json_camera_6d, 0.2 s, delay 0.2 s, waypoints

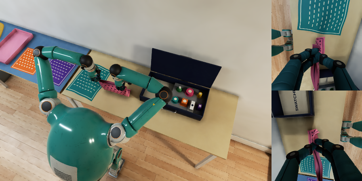R -87 -28 1291, 11 36 93, -36 88 -30, 0, tips 0 -8 145, 12 3 146, -12 3 146. L -262 -86 1334, 10 36 93, 37 -88 30, 0, tips 0 3 143, 12 -3 146, -12 3 143. Base. Camera 1329, -4 -50 -87
{"right": {"position": [-0.087, -0.028, 1.291], "rotation": [0.927, 0.302, -0.223, -0.360, 0.883, -0.302], "gripper": 0.000, "thumb": [0.000, -0.008, 0.145], "index": [0.012, 0.003, 0.146], "middle": [-0.012, 0.003, 0.146]}, "left": {"position": [-0.262, -0.086, 1.334], "rotation": [-0.925, -0.308, 0.224, 0.366, -0.880, 0.301], "gripper": 0.000, "thumb": [0.000, 0.003, 0.143], "index": [0.012, -0.003, 0.146], "middle": [-0.012, 0.003, 0.143]}, "base": [0.000, 0.000, 0.000]}

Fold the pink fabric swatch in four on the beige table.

{"right": {"position": [-0.057, -0.114, 1.286], "rotation": [0.927, 0.301, -0.223, -0.346, 0.915, -0.207], "gripper": 0.000, "thumb": [0.000, 0.013, 0.133], "index": [0.012, -0.011, 0.138], "middle": [-0.012, -0.013, 0.138]}, "left": {"position": [-0.232, -0.172, 1.330], "rotation": [-0.924, -0.308, 0.229, 0.355, -0.912, 0.206], "gripper": 0.000, "thumb": [0.000, -0.014, 0.134], "index": [0.012, 0.012, 0.138], "middle": [-0.012, 0.011, 0.138]}, "base": [0.000, 0.000, 0.000]}
